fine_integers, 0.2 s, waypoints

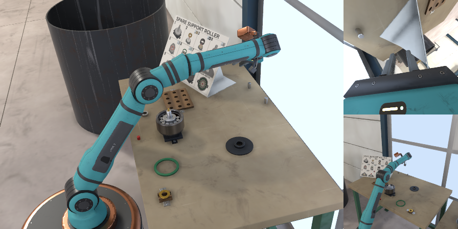R 889 263 151, -38 66 -65, -90 -9 43, 30. Base. Camera 344 -1288 1063, 10 80 -59, 98 -20 -10
88889,26291,15128,-18224,19801,12110,2972,0,0,0

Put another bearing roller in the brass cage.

92028,26673,11128,-19420,22128,7389,2972,-33,-69,-1
